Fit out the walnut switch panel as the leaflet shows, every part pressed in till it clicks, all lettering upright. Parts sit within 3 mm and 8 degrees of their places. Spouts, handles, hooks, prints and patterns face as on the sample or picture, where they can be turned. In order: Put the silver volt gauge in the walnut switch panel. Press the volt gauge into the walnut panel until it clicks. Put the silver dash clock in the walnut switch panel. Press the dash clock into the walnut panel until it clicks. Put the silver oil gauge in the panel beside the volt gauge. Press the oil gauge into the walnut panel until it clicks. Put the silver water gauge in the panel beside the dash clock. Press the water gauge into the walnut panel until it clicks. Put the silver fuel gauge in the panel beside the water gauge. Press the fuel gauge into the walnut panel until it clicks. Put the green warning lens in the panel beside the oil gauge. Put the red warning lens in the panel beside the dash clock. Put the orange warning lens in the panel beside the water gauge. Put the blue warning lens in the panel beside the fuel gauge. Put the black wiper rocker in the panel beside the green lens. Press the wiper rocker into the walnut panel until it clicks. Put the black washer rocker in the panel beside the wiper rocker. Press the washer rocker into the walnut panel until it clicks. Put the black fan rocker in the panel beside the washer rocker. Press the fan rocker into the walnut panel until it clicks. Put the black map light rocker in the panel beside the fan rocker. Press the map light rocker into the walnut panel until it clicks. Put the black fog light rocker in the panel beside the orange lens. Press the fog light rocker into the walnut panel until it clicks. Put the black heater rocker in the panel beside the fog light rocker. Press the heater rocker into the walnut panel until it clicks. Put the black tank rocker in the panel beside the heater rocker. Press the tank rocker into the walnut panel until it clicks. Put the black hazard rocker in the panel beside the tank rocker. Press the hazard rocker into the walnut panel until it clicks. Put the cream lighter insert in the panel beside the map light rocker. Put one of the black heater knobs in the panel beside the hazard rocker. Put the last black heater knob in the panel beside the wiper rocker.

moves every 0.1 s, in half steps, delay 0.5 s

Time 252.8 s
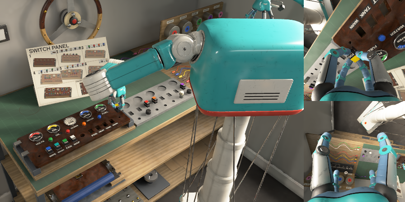C538 R635658610500600500400500491126t500427623i572500623m500572623r428500623e701633600 L471745551501600500425501434013t500513623i521500623m500487623r484500623e464667485

L448516442i480499490r520499489
L464524459i480499489r520499489
L482518478i480499489r520499488
L494508494i480498489r520499488
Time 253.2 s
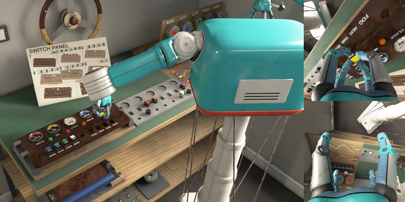C538 R635658610500600500400500491126t500427623i572500623m500572623r428500623e701633600 L455745534500600501424501435013t500513623i521500623m500487623r484500623e465657473

Li480498490r520498489
Li480498490r520498489
Lt500485491i480498490r520498489
Li480498490r520498489
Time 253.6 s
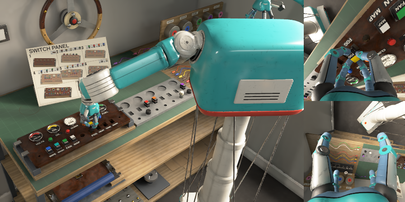C538 R635658610500600500400500491126t500427623i572500623m500572623r428500623e701633599 L445750523500600501424501435013t500513623i521500623m500487623r484500623e468655467

Li480498490r520498489
L499502501501498499500i480498490r520498489
L499506501i480498490r520498489
L500508500501498499500i480498490r520498489
L500508500i480498490r520498489
L500510500i480498490m500520489r520498489
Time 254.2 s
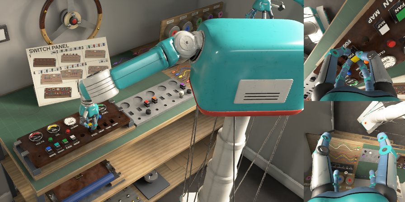C538 R635658610500600500400500491126t500427623i572500623m500572623r428500623e701633599 L445750523500600501424500435013t500513623i521500623m500487623r484500623e468655467

L500512500i480497490r520498489
L500514500i480497490r520497489
L500516500i480497490m500519489r520497489
Lt500489494i486497494m500513493r514497493
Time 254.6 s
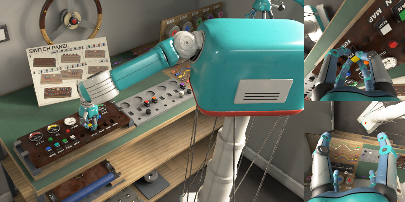C538 R635658610500600500400500491126t500427623i572500623m500572623r428500623e701633599 L445752523501600502425502434013t500513623i521500623m500487623r484500623e468657467

Li486497493r514497493
L500498500i485497494m500514493r514497493
Li486497493r514497493
Lt500491495i489498495m500511494r511498495
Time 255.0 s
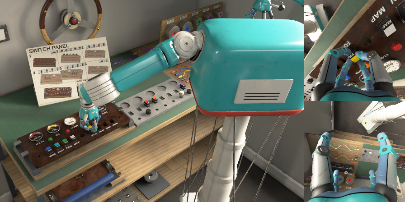C538 R635658610500600500400500491126t500427623i572500623m500572623r428500623e701633599 L445755523501600502425502434013t500513623i521500623m500487623r484500623e469659468

Lt500497499i496499499m500504499r504499499
L500496500t500501500i501500500m500499500r499500500
Lt500502500i502500500m500498500r498500500
Lt500503500i503500500m500497500r497500500
Lt500504500i504500500m500496500r496500500
L500496497t500513500i512500500m500486500r488500500
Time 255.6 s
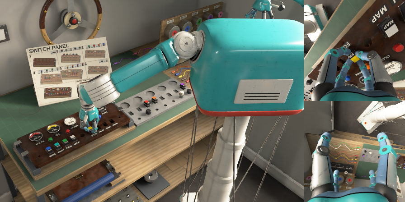C538 R635658610500600500400500491126t500427623i572500623m500572623r428500623e701633599 L445756523501600502425502434013t500513623i521500623m500486623r484500623e469660468

L500484497t500515500i512500500m500485500r488500500
L501474499i507500500
L510474505504500496500i501500500
L517482512507500490500i498500500
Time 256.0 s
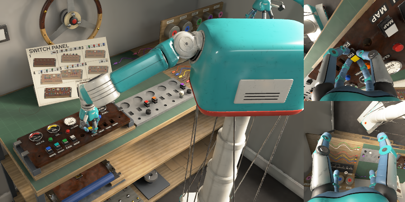C538 R635658610500600500400500491126t500427623i572500623m500572623r428500623e701633599 L445756523501600502425502434019t500516623i524500623m500484624r481500623e469660468

L522488518512500486500r499500500
L525496520513500485500
L517506515509500489500i499500500
L508514506
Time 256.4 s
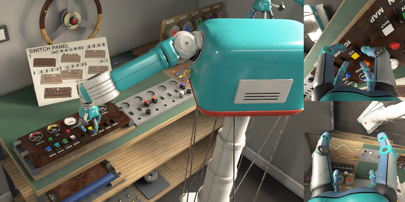C538 R635658610500600500400500491126t500427623i572500623m500572623r428500623e701633599 L445753523501600502425502434048t500531623i534500623m500470624r470500623e468658468

L503516503501500499500
L501520501
L503526500
L503528503
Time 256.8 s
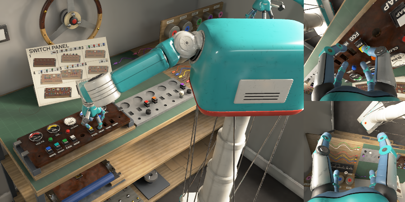C538 R635658610500600500400500491126t500427623i572500623m500572623r428500623e701633599 L450751527511599510426515435050t500532623i532500623m500468624r469500623e469658466

hold
L506524506t500504504
Lt500506504
Lt500506505
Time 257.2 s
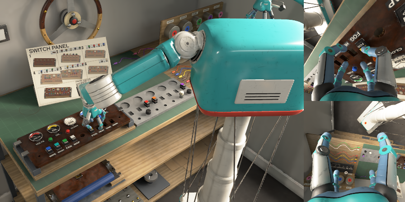C538 R635658610499600500400499491126t500427623i572500623m500572623r428500623e701633599 L450753527511599510426515435048t500530621i532500623m500468624r469500623e470661467

Lt500507505
L506514506t500508506
L506508506
L504520504t500508504
L503536503t500507503
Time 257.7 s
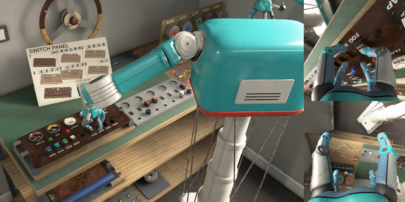C538 R635658610499600500400499491126t500427623i572500623m500572623r428500623e701633599 L450754527509599509426513434047t500528620i532500623m500468624r469500623e469661467

L503538503
Lt500509504
L493504504499500499500t500509504i499500500m500501499
R490496504
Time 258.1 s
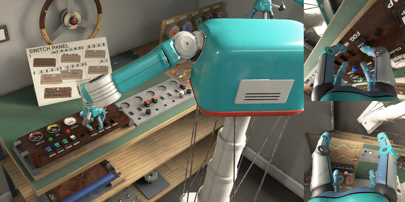C538 R635658610499600500400499491126t500427623i572500623m500572623r428500623e701633599 L450753528510599509426514434049t500531624i532500623m500468624r469500623e469660467

R496494501
hold
L499508499
L500506497506500494500t500493499i495500500m500504500r505500500
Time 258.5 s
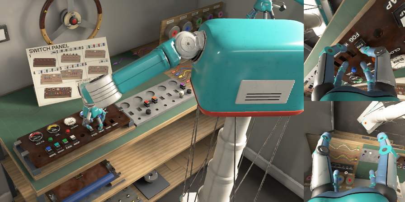C538 R635658610499600500400499491126t500427623i572500623m500572623r428500623e701633599 L450753527508599508426512434048t500529623i532500623m500468624r469500623e469661468

L506502500509500492500t500492498
L514494506510502490500t500492498i495500500m500504500r505500500
L525482518t500496499i498500500m500502500r502500500
L539478535501500499500t500492497i492500497m500508497r509500497
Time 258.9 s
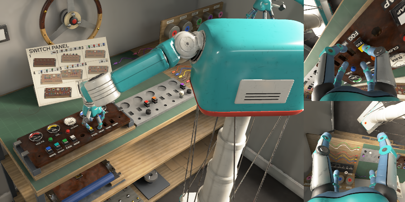C538 R635658610499600500400499491126t500427623i572500623m500572623r428500623e701633600 L449752528508599508426511434050t500533625i531500623m500469623r469500623e469660468

L555484555499500501500t500499500i498500500m500502500r502500500
L566494570497500503500t500494498i492500497m500508498r508500497
L570498571496500504500t500503501i502500501m500499501r498500501
L569498570m500498501
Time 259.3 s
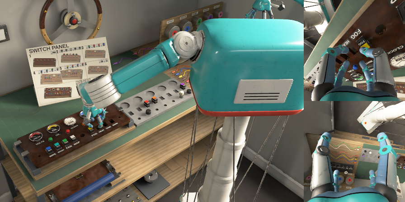C538 R635658610500600500400500491126t500427623i572500623m500572623r428500623e701633600 L452751530513598513426518435039t500525623i526500623m500473623r474500623e470659466

L569498570497500503500i504500502
L572500570497500503500m500498501
L570500571498500504500
R500498500 L570502571497500503500e512562568
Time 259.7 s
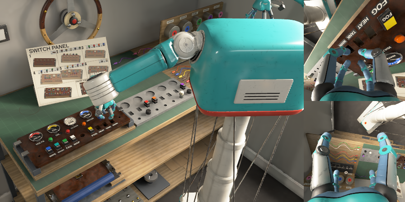C538 R635658610500600500400500491126t500427623i572500623m500572623r428500623e701633600 L464749542511599511426516435029t500521622i520500621m500479621r479500621e467661471

L570504571496500504500e519564576
L569506570e525560578
L569508570497502503500
L567512568497502503500
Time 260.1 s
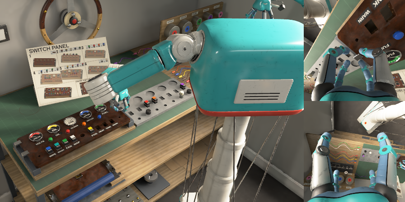C538 R635658610500600500400500491126t500427623i572500623m500572623r428500623e701633600 L479750558508599509425512435035t500524623i524500623m500476623r476500623e466671484

L569512570498500504500
L569512570498500504500
L569514570497500503500
L563516564497500503500
